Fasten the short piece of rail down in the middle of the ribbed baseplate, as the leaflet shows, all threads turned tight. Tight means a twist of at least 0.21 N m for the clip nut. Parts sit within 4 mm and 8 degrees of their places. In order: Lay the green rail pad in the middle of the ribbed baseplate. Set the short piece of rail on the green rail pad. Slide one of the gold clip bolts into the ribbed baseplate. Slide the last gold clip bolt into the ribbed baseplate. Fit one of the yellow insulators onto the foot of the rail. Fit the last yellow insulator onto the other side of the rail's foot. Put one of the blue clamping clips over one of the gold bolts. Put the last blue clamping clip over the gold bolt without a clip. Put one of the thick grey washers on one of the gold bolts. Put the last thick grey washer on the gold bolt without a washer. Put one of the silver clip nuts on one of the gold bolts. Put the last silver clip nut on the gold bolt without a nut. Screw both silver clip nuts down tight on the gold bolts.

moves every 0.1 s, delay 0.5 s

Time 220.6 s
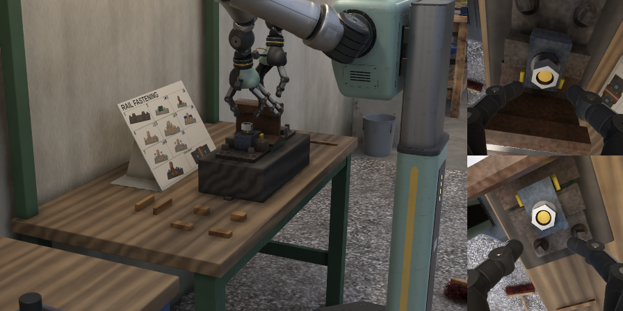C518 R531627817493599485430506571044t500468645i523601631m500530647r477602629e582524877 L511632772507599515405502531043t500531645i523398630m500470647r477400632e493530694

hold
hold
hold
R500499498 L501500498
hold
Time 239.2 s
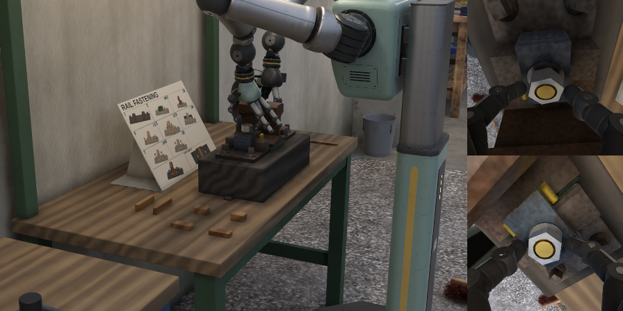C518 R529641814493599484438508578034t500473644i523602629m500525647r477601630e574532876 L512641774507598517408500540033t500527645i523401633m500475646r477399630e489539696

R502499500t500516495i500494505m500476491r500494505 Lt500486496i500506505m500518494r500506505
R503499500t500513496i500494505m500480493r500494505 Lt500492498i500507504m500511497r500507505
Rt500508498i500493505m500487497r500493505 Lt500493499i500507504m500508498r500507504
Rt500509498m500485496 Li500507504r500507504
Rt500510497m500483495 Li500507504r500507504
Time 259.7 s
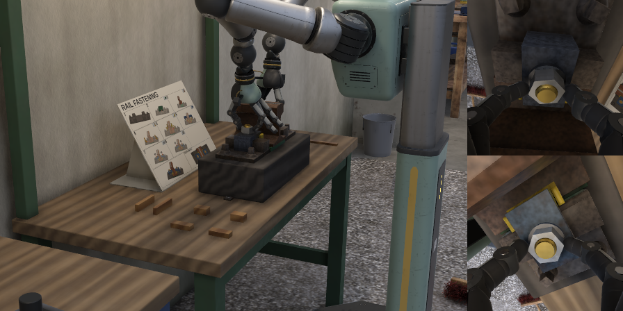C518 R529642814493598484431507572034t500474645i523601631m500526647r477598633e574534877 L512642774507598517405501532032t500527645i523402633m500476647r477401632e489540696

Ri500496502r500494504 Li500504503r500502502
R502499500t500505499i500497502 Lt500485495i500506504m500521492
R502499500500504499500i500498502m500491498r500495503 L501499499501503501500t500486496i500507504m500520493r500500499
R502499500499523496500i500495503r500495503e500500501 L501499499502522504500i500503502r500501500
R502499500497543493500t500507498i500497502m500489497r500495503 L500499499503543508500i500502501m500519493r500503502
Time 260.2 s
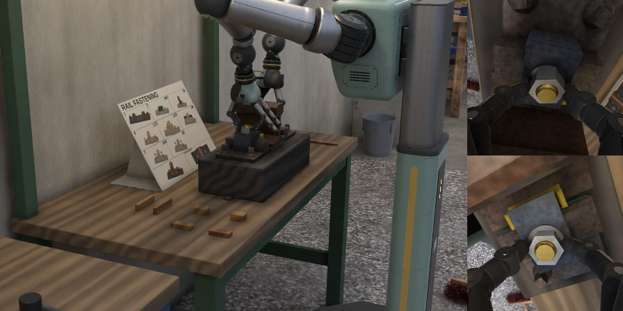C518 R529642814493598484430507571031t500475644i523593637m500524646r477594637e574534877 L512642774507598517405502530029t500525644i523407637m500478646r477409639e489540697

R503500500497553491500t500508498i500500499m500486496r500496502 L500499500504553509500t500488497i500503501m500516495r500507504e502492503
R503500500496555490500t500509497m500483495 L501499501504554509500t500489497i500502501m500515495
R504500499496555490500t500510497i500505497m500481494r500498501 L501499500505554510500t500492498i500503501m500511497r500503502
R504500498496555491500t500511496m500478492r500497501e500508503 L501499500505554510500t500496499i500503501m500505499r500502501e503493502
R505500497496555490500t500511496e500507503 L501499500505555510500i500502501r500501500
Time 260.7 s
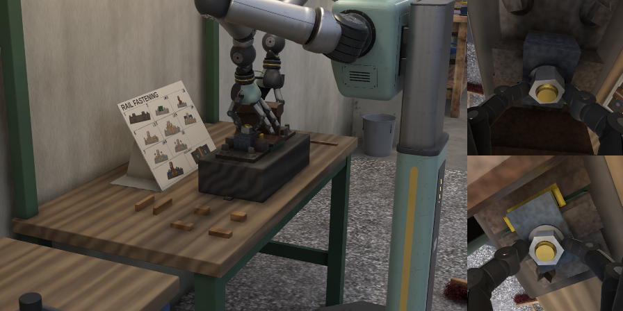C518 R529641814493598484449510585031t500476644i523586642m500524646r477586641e574534877 L512642773507598517414497551027t500525644i523414642m500479646r477412640e489539697

R505500497496555490500r500497501e499509503 L501499500505555510500t500498499m500503500r500498498
R504500496496555490500m500479493r500497501e498510503 L501499500504555510500t500497499i500497498m500505499r500497498
R502500497496556491500e499509502 L501500500504555510500t500496499m500508498r500498499
R500500498496556491500m500482494 L500500500504554509500t500495498i500500499m500510497r500502501
R500500499496555491500t500508497m500487496 L500500500504554509500t500496499i500501501m500508498
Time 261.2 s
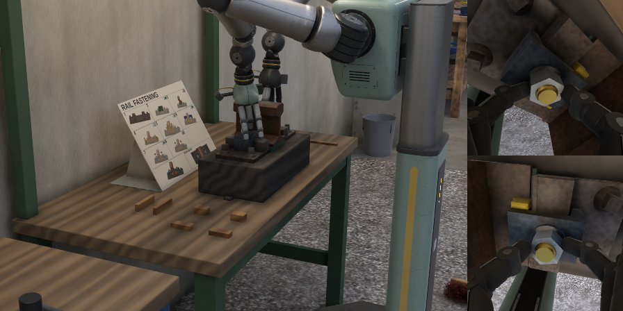C518 R529641815493599485556517581029t500477644i523588641m500524646r477581644e575538879 L512642774507598517510482598028t500525645i523419644m500478646r477418644e491534698

R501501499496555491500t500503499m500496499e499508502 L501500501505555509500t500499500i500501501m500503500r500501500e503493504
R501500499497548492500t500499500m500500499r500501500 L501499501504548508500t500501500m500499500r500499499
R501500499499510498500m500501500 L502499500501510502500r500498499
R501500500502469505500t500499500 L502500499498469494500t500501500m500500499
R501500500504449509500m500501500e499493497 L501500498496449491500t500501500
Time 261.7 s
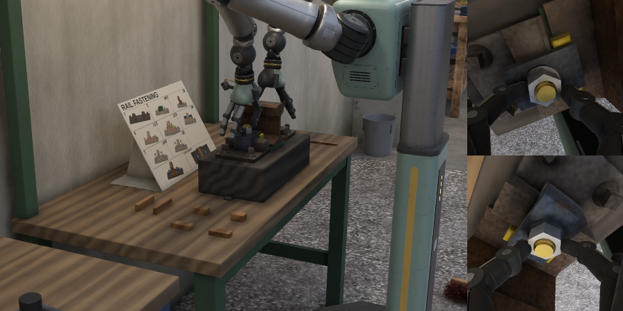C518 R530641814493599484600507502027t500477644i523589640m500521645r477578645e575543881 L511642773507598517586485549029t500524644i523417642m500477646r477417643e492531700

R501499499504445509500t500498500m500502500 L501499499496445491500t500503500m500498500
R501498499503446509500t500498500 L501499499496446491500i500498499r500499500e497506498
R501499500503445509500t500498500m500501500 L501499499496445490500i500494497r500495497
R501499500503445510500e500493497 L501499500496445490500m500499500
R501500500504446509500t500499500 L501500500496446491500t500501500i500493496r500494496
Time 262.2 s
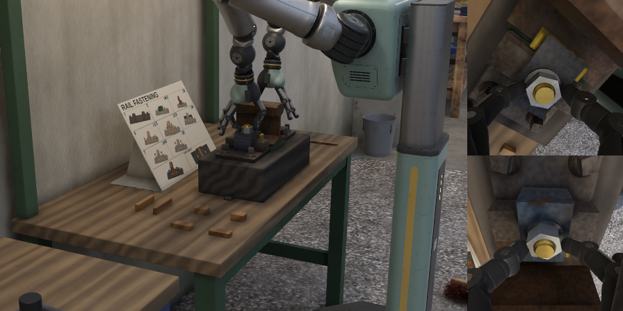C518 R530642814493599484599505486031t500475644i523589640m500523646r477579645e574543881 L512642774508598518593487534033t500526645i523418643m500474647r477416642e492531699

R501499499504446509500i500506496m500501500r500510494 L501500500496447491500i500490493r500491494e498506500
R500499500503446509500t500499501r500514492 L501499499496446491500i500490492r500490493
R501499500503446509500m500501501r500515491e500492497 L501499499496445491500i500490492r500490493
R501500499503450509500i500505496r500511493 L502500500496450491500i500492494r500493494
R501500499502469506500t500499500r500509494 L501499500497470495500
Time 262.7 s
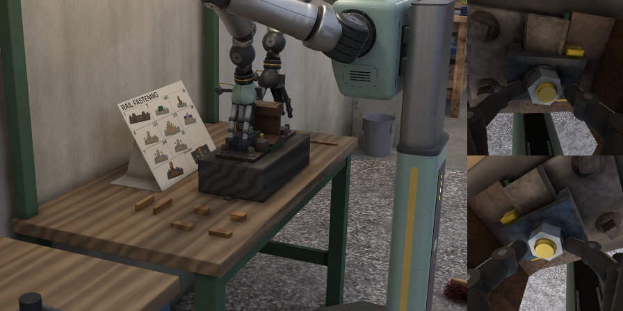C518 R530642814493598484561517578036t500472644i523589640m500526646r477579645e574539879 L512642774507598518516481597038t500529645i523413641m500472647r477412640e491535697

Ri500504497r500507494 L501499500499489498500r500498498
R501499500500498500500i500504497r500505495 L501499500
Ri500504497r500504497 Lr500499499
R501499500i500504496 Li500500499
Ri500504496m500501500
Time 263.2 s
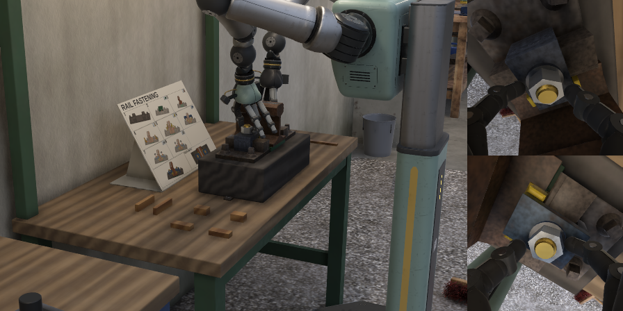C518 R529642814493598484469513594039t500471645i523593637m500528646r477595635e574535878 L512642774507598517427493569039t500529645i523399630m500472647r477400631e490539697

Li500499499
R501500500 Li500496496
R501500501 Li500496496
hold
Li500496497
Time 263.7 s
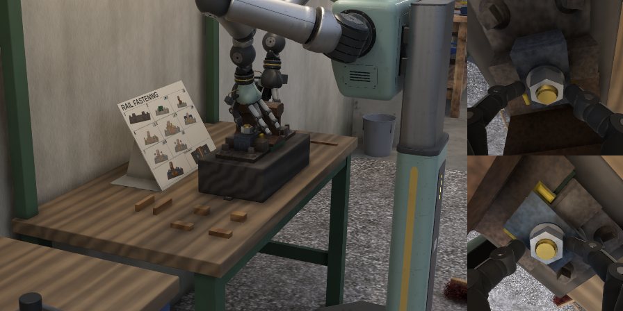C518 R529642814493598484465513593039t500471645i523597634m500527647r477603629e574535878 L512642774507598517424494565039t500529645i523399631m500472647r477398629e490539696

hold
Li500497497
R501499499500501500500t500503500i500506494m500496500 Li500499499
R501499499500503500500t500507500m500493500
R501499500499503500500t500510500m500490500 L501499500500496499500t500497500m500504500
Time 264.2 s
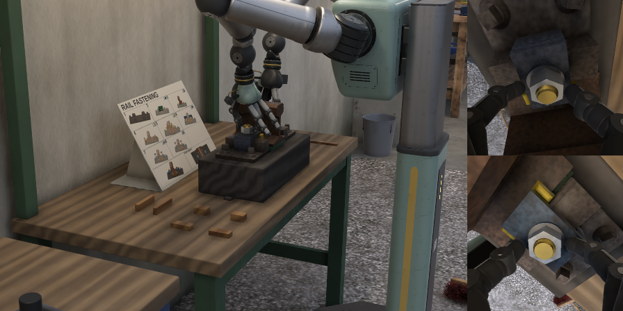C518 R529642814493598484465513593040t500470645i523596635m500528647r477602629e574536878 L512642774507598517425494565039t500529645i523400632m500472647r477398629e490539696

Rt500503500m500495499 L501499500499489498500t500493500m500507500
R501500500500501500500t500511496i500503498m500482493r500498502 L501500500499488498500t500490500m500510500
Rt500521491i500499500m500468484r500495504 L501500500t500496499i500501501m500506498r500500501
Rt500527488i500496503m500461479r500494505 Lt500489497i500505504m500516494r500503503
R501499499i500494505r500494505 Lt500480492i500506505m500531485r500505505
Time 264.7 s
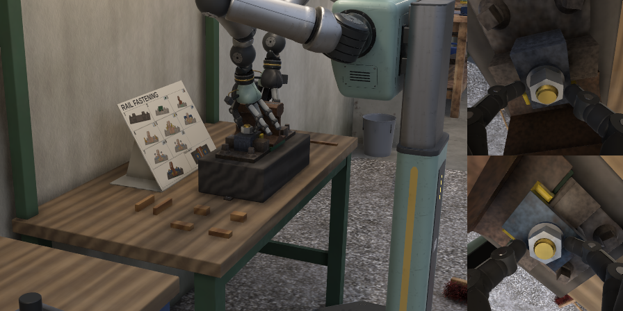C518 R529642814493598483468513594031t500475645i523598634m500523647r477602629e575536878 L512642774507598518423494564038t500529645i523397629m500473647r477398629e490539696

R501498499500504499500t500527488i500493505m500461480r500494505 Lt500474488i500506505m500538479r500506505
R501498499499510498500i500493505r500494505 Li500506505r500506505
R501499499499515498500i500494504r500493505 L501499499500504501500t500472487i500506505m500538479r500506505
R501499500499517498500i500494504m500461479e501500501 L501499499501510502500t500473488i500507505r500506505e501496502
R501498500498514498500 L501499499501515503500i500507505r500507505
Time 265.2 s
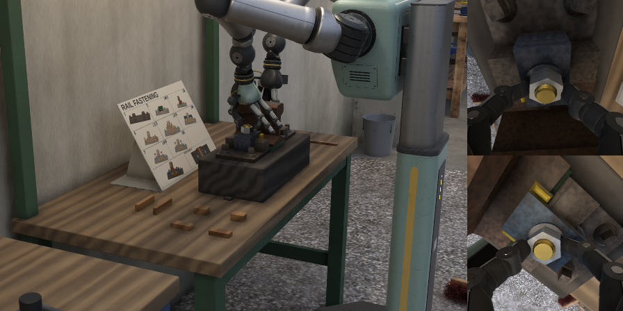C518 R529642814493598484469513594026t500477644i523595635m500521645r477597634e575536878 L512642774507598518417496555026t500524645i523401632m500479646r477400631e489540696

L501498499501517503500r500505503
Rr500498501 L501498499501514502500i500505503
Li500503502r500503502
R501499499 L501499499501502501500r500505503
R501499499500501500500r500497502 Li500502501
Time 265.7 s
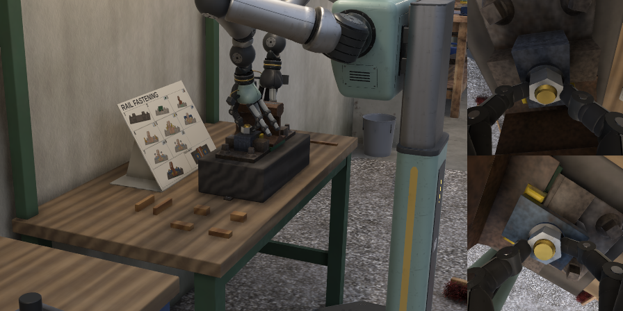C518 R529642814492598484490515598026t500477644i523587641m500521646r477589640e575536878 L512642774507598517423495563025t500523644i523408638m500480646r477407637e490538697

Li500501500r500502501
Lr500501501
R501498499499507498500 L501498500501507502500i500502501r500501501
R501498499498518496500r500501499 L501498500502517504500i500504502r500501500
R501499499497525496500 L501498499503525505500r500497498
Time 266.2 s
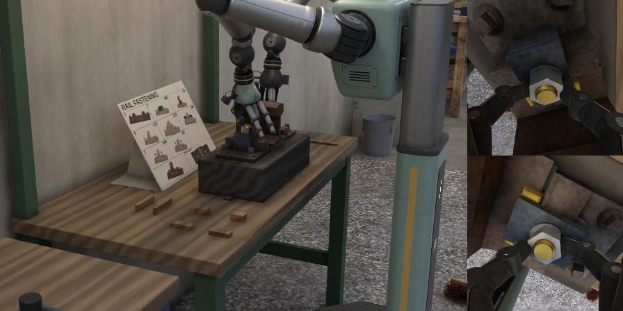C518 R529642814492598484493515599026t500477644i523585642m500521646r477587641e575536878 L512642774508598517433492574025t500523644i523414642m500480645r477415642e490538697

R501499499497527496500 L501498500503528505500e501495499
R502499499498522496500m500461480r500498501 L501498500503522504500t500472487i500503501m500538480r500501500
R502499499499511498500 L500499500502511503500r500502501
R501499499 L500499500
Rr500497501 Li500502501r500503501
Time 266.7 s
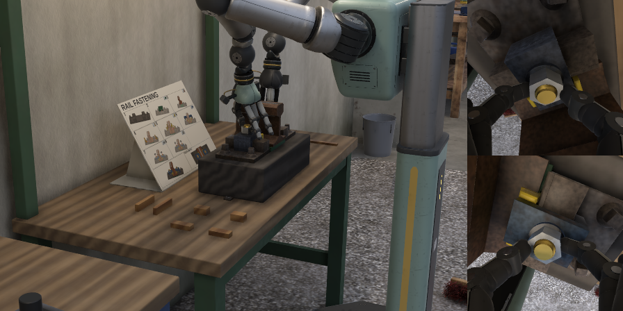C518 R529642814493598484510517598026t500477644i523585642m500521646r477585642e575538879 L512642774508598517446490584025t500523644i523417643m500480645r477417643e490538697

hold
R501499499499505499500 L500499500501505501500
R501499499499512498500r500497501 L500499500502512502500r500503501
R502500499499517497500 L500499500503516504500r500504501
R502500499498519496500 L500499500503518504500
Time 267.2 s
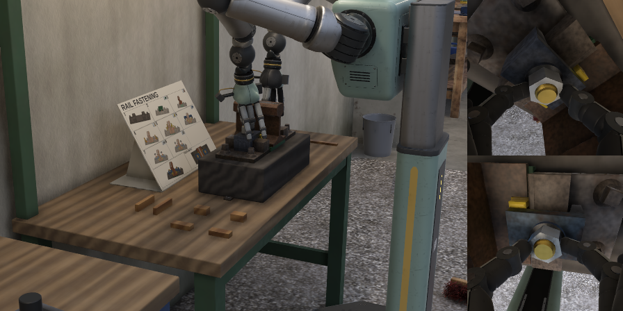C518 R529642814492598484534518592026t500477644i523585642m500521646r477583643e575538879 L512642774508598517469486594025t500523644i523421645m500480645r477416643e490536698

R502500499498515497500e500501500 L501499500502515503500
hold
R502502499500504499500
Rt500519492m500460478r500499501
hold
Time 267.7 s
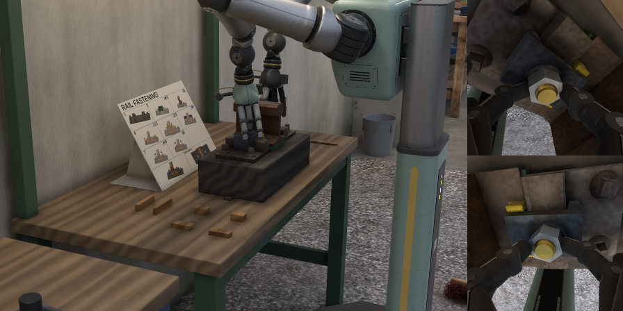C518 R529641814493598484552518584027t500477644i523585642m500522646r477579644e575539880 L512642774508598517488484598026t500523644i523422645m500480645r477423645e490536698

R503503498500506498500
R503503498499517496500
R503504498498525495500
R504504497498528494500
R504504495499523495500
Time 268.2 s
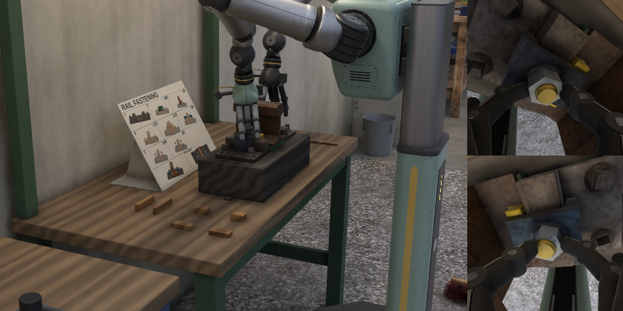C518 R529641815492598483558518580020t500484641i523585642m500522647r477578645e576539880 L512642774508598517493484598026t500523644i523423645m500480645r477423645e490536698

R505504493499511496500
R505504493
hold
hold
R503502496500500499500t500508497m500478491 Lt500485495m500521493
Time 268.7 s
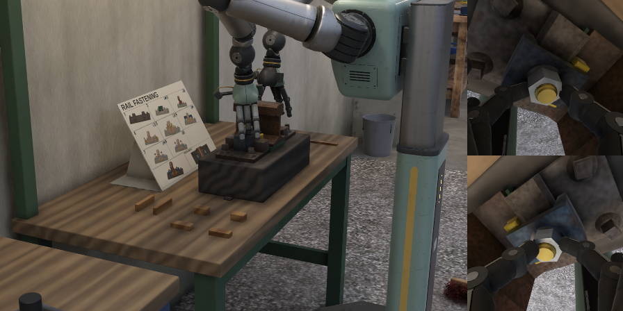C518 R528641816491598484584516552018t500486641i523585642m500521647r477578645e576540881 L512642774508598516493484599026t500523644i523423645m500479645r477423645e490536698

R502500499500500500500t500501500m500499500 Lt500499500m500501500
R502499499t500499500m500501500 Lt500501500m500500501
Rm500501500
R501500499t500499500m500501500 Lt500501500m500501500
Rt500498500 Li500498499m500500499r500498499
Rt500494501i500501499m500504500r500502499 Lt500505499i500494497m500496499r500494497
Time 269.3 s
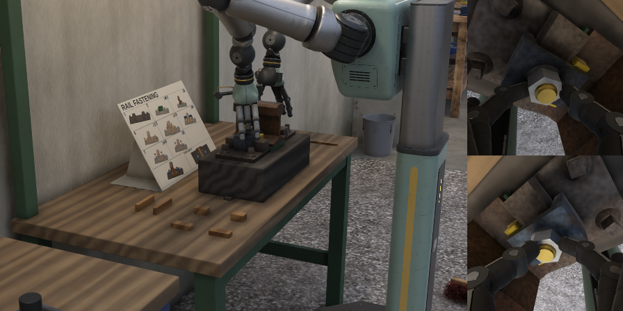C518 R528640816491598484585516550018t500485641i523585642m500521647r477578645e577541882 L512642774508598517494484598027t500524645i523423645m500478646r477423645e490536698

Rt500485502i500509494m500509499r500513493 Lt500510500i500486492m500491500r500485492
Rt500482503i500510493m500511499r500518489 Li500486492m500490500r500485492
R501498500t500487503i500511492m500506500r500518488 L500497499t500505500i500487491m500494500r500484490
R502489501i500510492m500502500r500512491 L500489498i500488492m500498500r500491494
R503479503i500508493r500509493 L500479496i500490493r500492494e506486491
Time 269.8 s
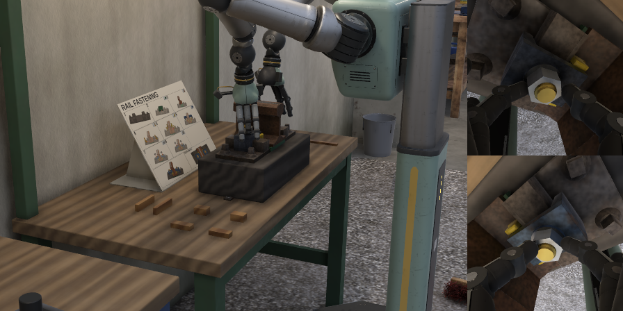C518 R529640816491598484585516549026t500482641i523585642m500525647r477579645e577541882 L512642774508598518495483598034t500527645i523419644m500475646r477420643e490536697

R505473506i500506495m500499500e513483500 L499473493i500493495m500501501r500494496
R506471509 L497470490i500497497r500495496
R508469515 L494468484
R511468520t500498500m500501500 L491468479t500502500m500498500
R512468523t500494500m500505500 L490469475t500506500m500494500
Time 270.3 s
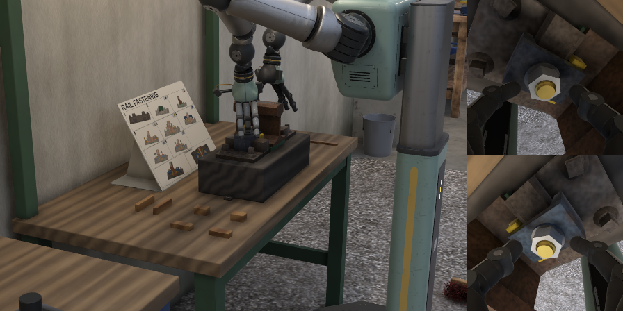C518 R529636817491598484586516549048t500467645i523599632m500533647r477599632e579538882 L511638773508598518495483598048t500534645i523401632m500468646r477402633e492533695

R512470524t500491500m500509500 L490470474t500509500i500497498m500491500
R511475521501500500500t500488500m500511500 L491475478t500511500m500489500e514493474
R509481516t500487500m500512500 L493481484t500512500i500496496m500488500
R505490508 L496490491i500498498
Rt500494500
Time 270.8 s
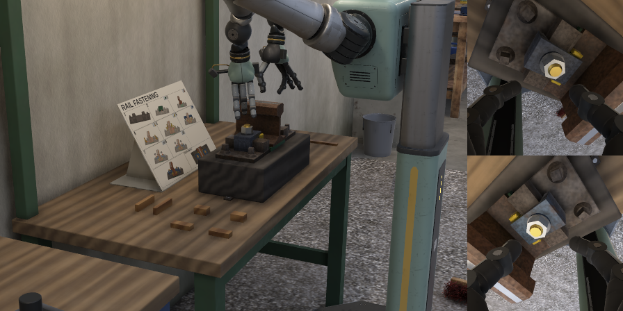C518 R533619826491598483585516549050t500465645i523602629m500533647r477602630e594531886 L507621764507598518495482598051t500535645i523401632m500466647r477397629e498526680

R500500500
hold
hold
hold
hold
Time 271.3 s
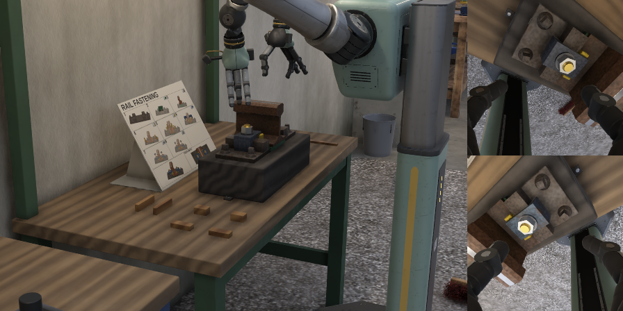C518 R537611833491598484585516549078t500451645i523602629m500547647r477602630e603529888 L504613756507598518495483598078t500548645i523398629m500453647r477397629e503524671

R501499499
L501500499
hold
hold
hold
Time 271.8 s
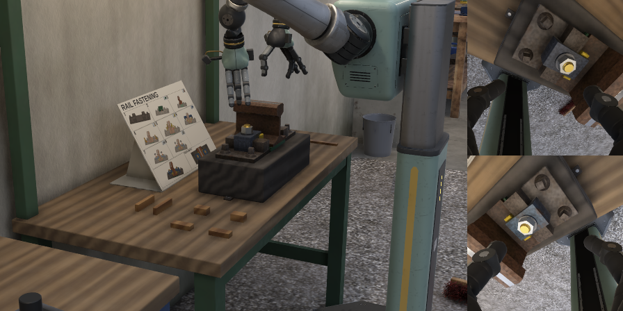C518 R537611833491598484585516549079t500451645i523602629m500548647r477602630e603529888 L504613756508598518495483598079t500549645i523397629m500452647r477397629e503524671

hold
L501499500
hold
hold
hold
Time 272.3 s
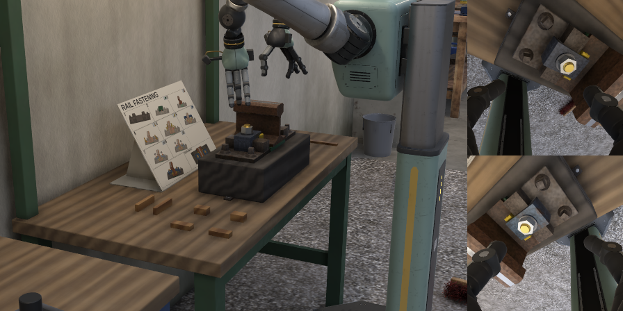C518 R537611833491598484585516549079t500451645i523602629m500548647r477602630e603529888 L504613756508598518495483598079t500549645i523397629m500452647r477397629e503524671

hold
hold
hold
hold
hold
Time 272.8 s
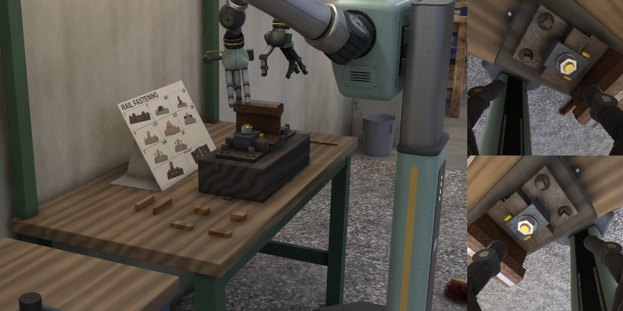C518 R537611833491598484585516549079t500451645i523602629m500548647r477602630e603529888 L504613756508598518495483598079t500549645i523397629m500452647r477397629e503524671

done
